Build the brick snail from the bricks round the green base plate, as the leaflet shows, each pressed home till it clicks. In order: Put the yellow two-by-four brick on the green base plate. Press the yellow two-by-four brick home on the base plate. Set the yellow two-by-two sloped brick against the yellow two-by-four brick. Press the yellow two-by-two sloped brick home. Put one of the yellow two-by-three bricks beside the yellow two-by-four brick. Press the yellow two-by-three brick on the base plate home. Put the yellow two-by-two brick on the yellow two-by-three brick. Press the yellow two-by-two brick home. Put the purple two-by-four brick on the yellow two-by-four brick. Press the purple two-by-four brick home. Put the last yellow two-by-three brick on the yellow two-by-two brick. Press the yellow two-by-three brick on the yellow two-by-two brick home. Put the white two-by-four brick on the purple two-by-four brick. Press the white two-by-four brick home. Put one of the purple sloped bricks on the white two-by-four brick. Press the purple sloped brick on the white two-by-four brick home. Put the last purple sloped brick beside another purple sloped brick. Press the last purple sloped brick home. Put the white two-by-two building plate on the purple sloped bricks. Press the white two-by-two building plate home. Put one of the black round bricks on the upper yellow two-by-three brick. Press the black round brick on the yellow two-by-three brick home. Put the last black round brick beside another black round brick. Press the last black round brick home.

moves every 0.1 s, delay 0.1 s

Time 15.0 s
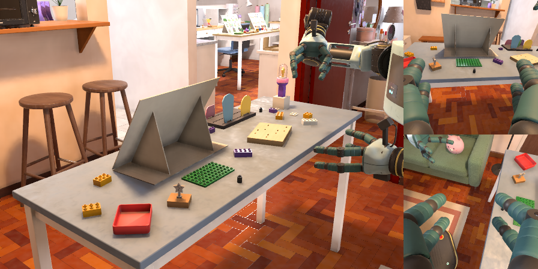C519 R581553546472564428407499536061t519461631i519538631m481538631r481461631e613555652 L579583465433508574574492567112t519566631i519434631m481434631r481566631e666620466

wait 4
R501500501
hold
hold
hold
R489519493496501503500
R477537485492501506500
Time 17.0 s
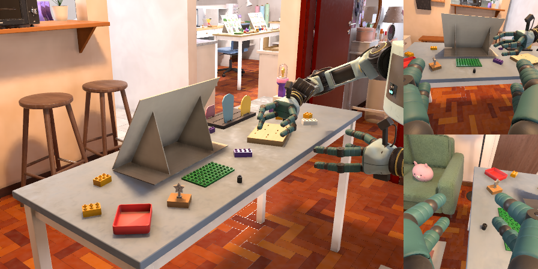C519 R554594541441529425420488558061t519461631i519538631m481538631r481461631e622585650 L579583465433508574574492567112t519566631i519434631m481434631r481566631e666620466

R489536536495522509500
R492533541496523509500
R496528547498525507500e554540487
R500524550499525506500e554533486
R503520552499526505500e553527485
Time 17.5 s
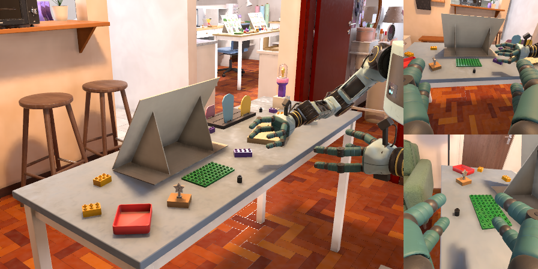C519 R549607557419517444442484580061t519461631i519538631m481538631r481461631e641605646 L579583465433508574574492567112t519566631i519434631m481434631r481566631e666620466

R505517554500526504500e552523483
R507514555500526503500e549518482
R509512556500526501500e545514481
R511510555500526500500e541511482
R512508556500526499500e536508482
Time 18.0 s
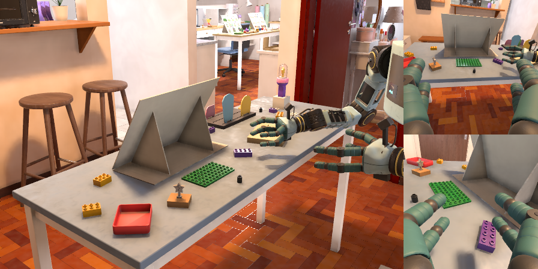C519 R551613580404514475473483595061t519461631i519538631m481538631r481461631e662613641 L579583465433508574574492567112t519566631i519434631m481434631r481566631e666620466

R513507555500526499500e532506483
R514506556500526499500e527504484
R515505555499526498500e523503485
R515503552499525498500e518503486
R511502537499518498500e511502489
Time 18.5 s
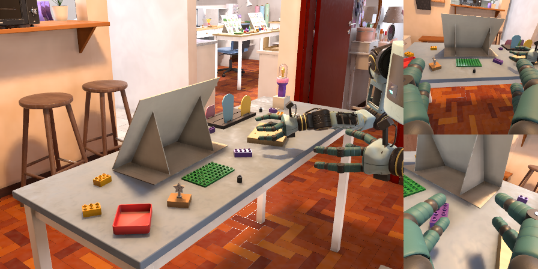C519 R556615604402516510507484598061t519461631i519538631m481538631r481461631e676616635 L579583465433508574574492567112t519566631i519434631m481434631r481566631e666620466

R507501521e505502493
R503502508e501501497
Re499501499
hold
hold
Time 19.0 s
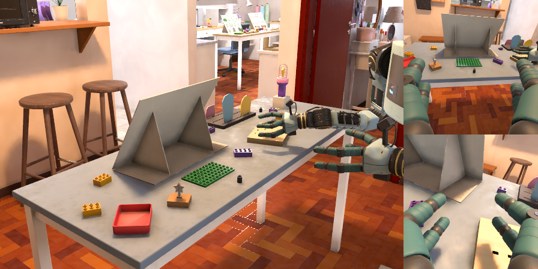C519 R558616611404518521519484597061t519461631i519538631m481538631r481461631e679616632 L579583465433508574574492567112t519566631i519434631m481434631r481566631e666620466

R506501517499508499500
R511501534499516498500e505501493
R515501547498522497500e506502490
R517501550497524497500e504503489
R517501550496524496500e501505488
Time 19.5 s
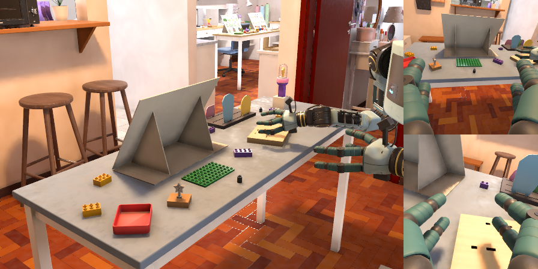C519 R561616622409520537534485593061t519461631i519538631m481538631r481461631e681616630 L579583465433508574574492567112t519566631i519434631m481434631r481566631e666620466

R517501550496524496500e497506487
R518501549495524496500e494506487
R518501549495525497500e491506487
R518501548494525497500e487507488
R518501548494525497500e484507489
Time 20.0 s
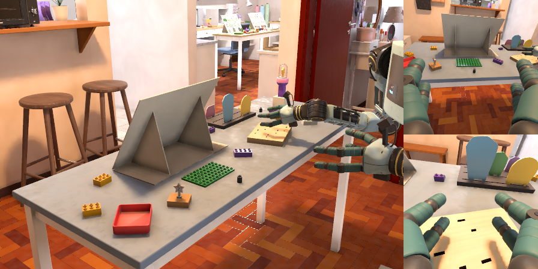C519 R568616643428528563563488577061t519461631i519538631m481538631r481461631e681618625 L579583465433508574574492567112t519566631i519434631m481434631r481566631e666620466

R518501547494524497500e481507490
R518500546493524497500e478507491
R518500545493524498500e475506492
R518500544493524498500e473505494
R518501543493524499500e471504496
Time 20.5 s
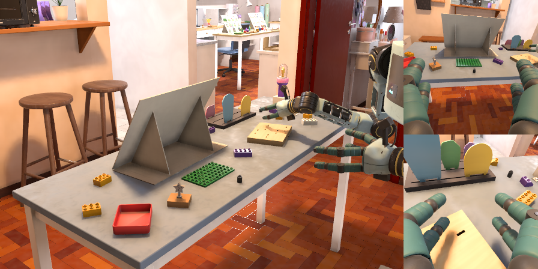C519 R575616663453537580584491553061t519461631i519538631m481538631r481461631e675621621 L579583465433508574574492567112t519566631i519434631m481434631r481566631e666620466

R518501543492524499500e469503498
R518501542492524500500e467501501
R518500542492524500500
R518501541492523501500
R517501540492523501500
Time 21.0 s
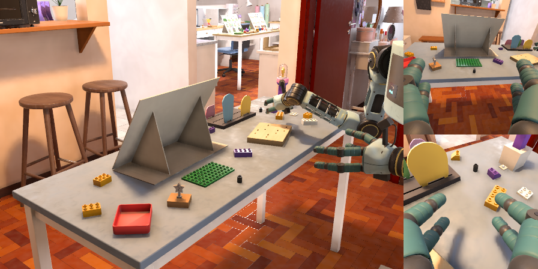C519 R583616681482547586597495523061t519461631i519538631m481538631r481461631e663622620 L579583465433508574574492567112t519566631i519434631m481434631r481566631e666620466

R517501539492523502500
R517501539492523502500e465491513
R518501538492523503500e467489516
R518501537492523503500e468487518
R516502533493521503500
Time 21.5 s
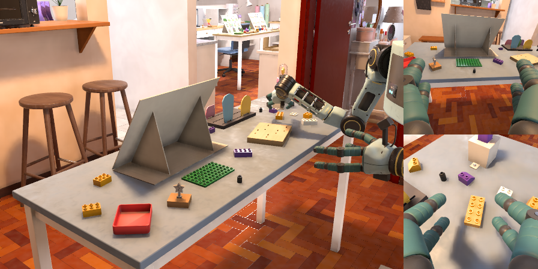C519 R590617698509557582600498490061t519461631i519538631m481538631r481461631e650619623 L579583465433508574574492567112t519566631i519434631m481434631r481566631e666620466

R513501528494518503500
R509501518496512502500
R505500509498506502500
hold
hold
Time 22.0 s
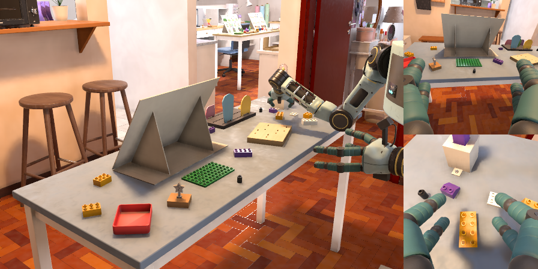C519 R595618707523563574596500471061t519461631i519538631m481538631r481461631e641615628 L579583466433508574574492567112t519566631i519434631m481434631r481566631e666620466

hold
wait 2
R498515499t500506500i500494500m500494500r500506500
R495528498500499500500t500512500i500488500m500488500r500512500
R495533498t500512500i500488500m500488500r500512500
R498528499t500512500i500488500m500488500r500512500
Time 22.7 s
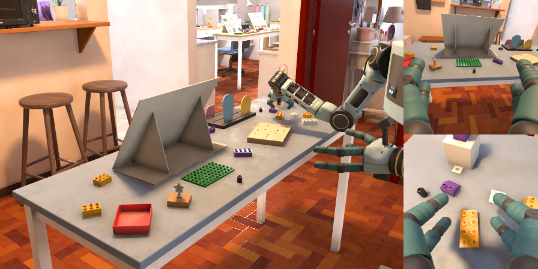C519 R594621707522563574596500471051t519467631i519534631m481534631r481466631e641616627 L579583466433508574574492567112t519566631i519434631m481434631r481566631e666620466

R500518499t500504499i500494499m500494499r500506499
Rt500513496i500479493m500479493r500521493
R501504500t500504499i500493498m500493498r500507498
Rt500512496i500482493m500480493r500520493
Rt500517493i500477488m500468485r500532485
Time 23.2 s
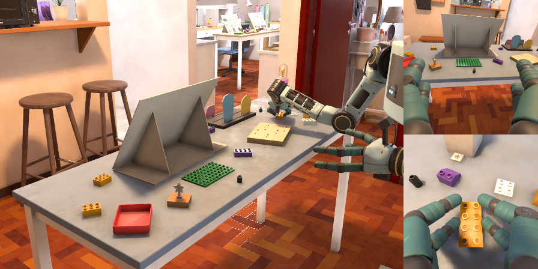C519 R593628706522563574596500472015t519483629i519514628m481521630r481478630e643617625 L579583466433508574574492567112t519566631i519434631m481434631r481566631e666620466

Rt500513494i500481491m500472487r500529487
Rt500489505i500516507m500501501r500500501
Rm500501502
hold
Rr500502501
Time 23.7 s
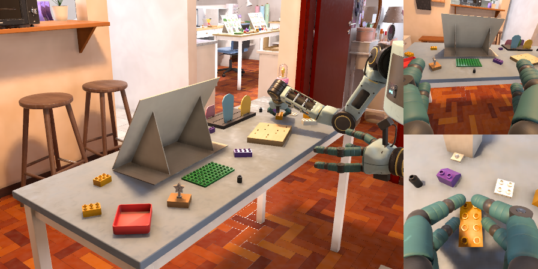C519 R593628706522563574596500472013t519483630i519513629m481522631r481477631e643617625 L579583465433508574574492567112t519566631i519434631m481434631r481566631e666620466

Rm500498500
Rr500503500
R500498499m500497500
R501492499m500497499r500503499
R501483500e496496507
R501475500m500496499r500504499e494495509
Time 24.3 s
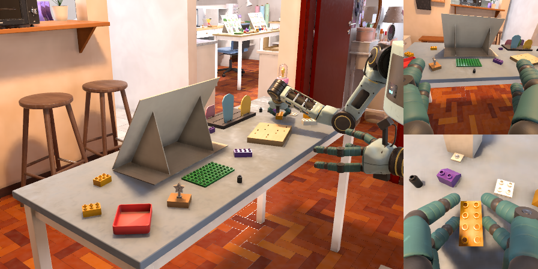C519 R593628706522563574596500472025t519479631i519521631m481523632r481478632e642617626 L579583466433508574574492567112t519566631i519434631m481434631r481566631e666620466

R501473498500496500500m500496499e498497508
R501477493500489500500r500504499e507502503
R501482489500482500500e517506498
R501486487500478500500m500495498e523507496
R501488487500477500500r500505498e525507497
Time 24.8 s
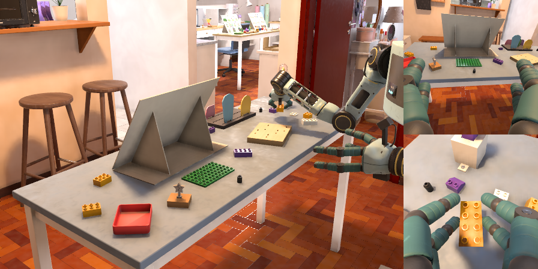C519 R593618705514563576598500482025t519479631i519521631m481523632r481478632e645617627 L579583466433508574574492567112t519566631i519434631m481434631r481566631e666620466

R501489486500477500500
R501490486501477500500
R502490487501477500500m500495498
R502491487500477500500
R501491487500477500500m500494499r500505499
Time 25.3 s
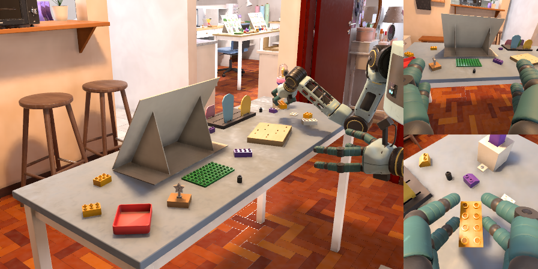C519 R592613699488563577599500515026t519479631i519521631m481522631r481478631e656620625 L579583466433508574574492567112t519566631i519434631m481434631r481566631e666620466

R501492487500477500500m500494499r500506499e523500503
R501493487500476500500e524499504
R501494487500476500500r500506498e523498505
R501494487500476501500m500494499e521498504
R501495488500477501500r500507498e520497505
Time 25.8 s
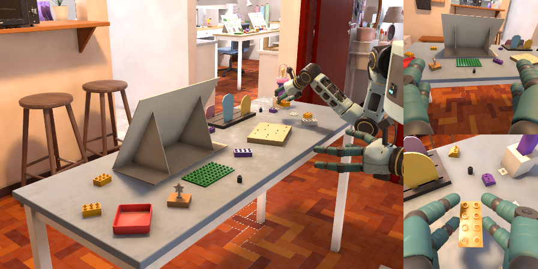C519 R592609693463563568588500548026t519479631i519521631m481522631r481478631e667620625 L579583466433508574574492567112t519566631i519434631m481434631r481566631e666620466

R501495488500477500500m500493499
R501496488500477500500
R501497487500476500500m500493498
R501497487500476501500
R501498488500476501500m500492498
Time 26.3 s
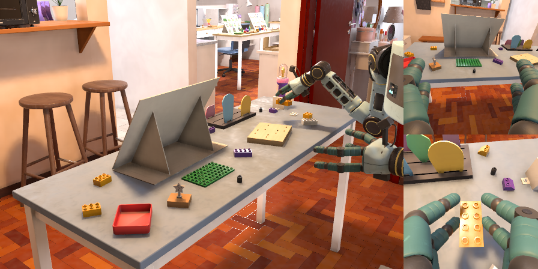C519 R592607688442563552567500574026t519479631i519521631m481522632r481478631e675619626 L579583466433508574574492567112t519566631i519434631m481434631r481566631e666620466

R501498489500478500500
R500499490500480500500m500492498
R500499492500485500500r500507499
hold
Rr500508498
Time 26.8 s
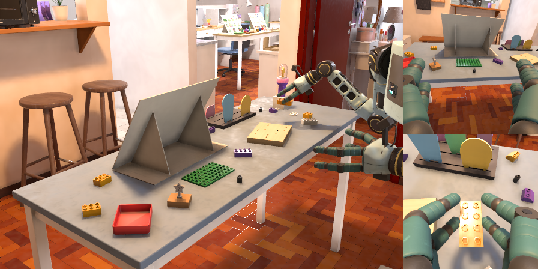C519 R591606682429563532541500591026t519479631i519521631m481522631r481478631e680617628 L579583466433508574574492567112t519566631i519434631m481434631r481566631e666620466

Rm500492497
hold
hold
R501499500r500509498e501496504 L501499500
R501493500e501490504 L501493500e498491498
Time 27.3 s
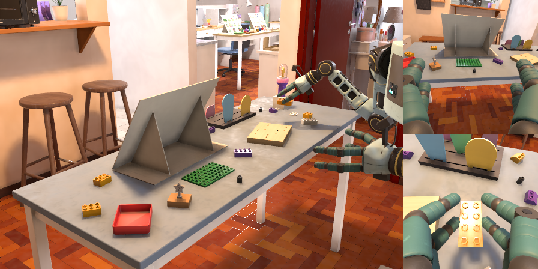C519 R591606682428563530538500592026t519479631i519521631m481521631r481478631e681617628 L579583466433508574574492567112t519566631i519434631m481434631r481566631e666620466

R501485499e501482504 L501484500e498483498
R501475499r500509497e498476505 L501475499e497476496
R501468499m500491498e496472507 L501468499e496472494
R501469500e497471506 L501470499e497471495
R501471500r500509497e498471505 L501472500e498472497
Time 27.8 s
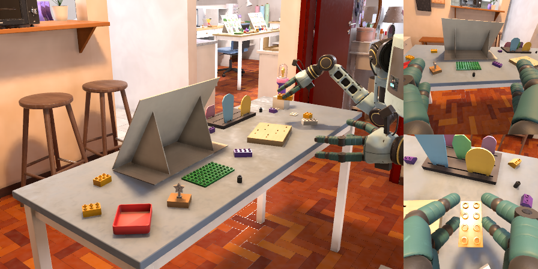C519 R591598682428563530539500592026t519479631i519521631m481522631r481478631e681610629 L579575465433508574574492567112t519566631i519434631m481434631r481566631e665613465

R501473500e498472504 L501473500e498472498
R501474500e498472503 L501473500e498472498
R501474500e498472503 L501474500e498472498
R501479500m500490497e500473500 L501479500e500473500
R501486499e501479499 L501487500e501479501
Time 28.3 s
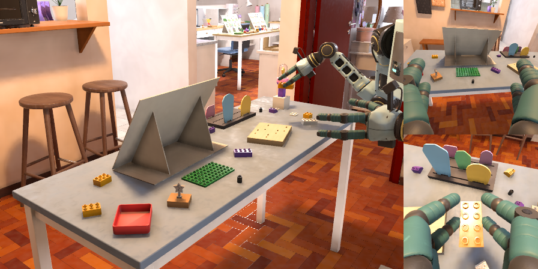C519 R591586682428563530539500592026t519479631i519521631m481522631r481479631e681599629 L579563466433508574574492567112t519566631i519434631m481434631r481566631e665602465

Rr500509497
hold
Rm500489497
R501501500
Rr500510498
hold
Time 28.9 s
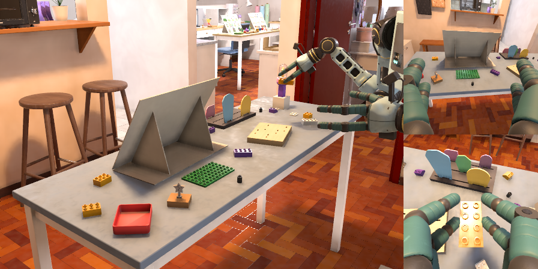C519 R591583682428563530539500592026t519479631i519521631m481522631r481478631e681594628 L579559466433508574574492567112t519566631i519434631m481434631r481566631e666597466

B501500500
B507499498
B516497495
B526495492
Rr500511497 B536494489
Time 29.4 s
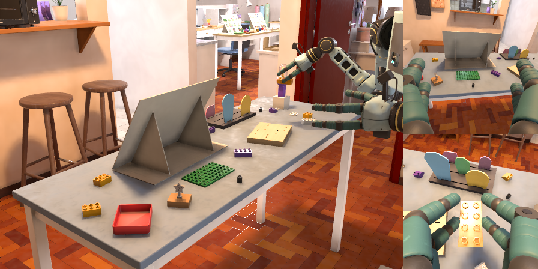C519 R589583684428562531539500592026t519479631i519521631m481521631r481478632e679594629 L574559468434508575574493566112t519566631i519434631m481434631r481566631e662597467

Rm500489497 B545492487
B553491486
Rr500511496 B557490483
B561490481
B563489481
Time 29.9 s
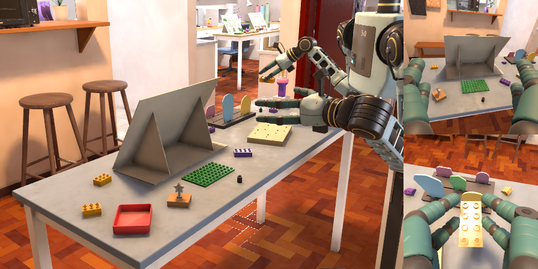C519 R570582693430562535544499590026t519479631i519521631m481521631r481478631e661594631 L544559478438507578578493562112t519566631i519434631m481434631r481566631e636596472

R498503502 B563488481
B561488482
Rm500488497 B558490483
B553491485
Rr500511497 B546492486
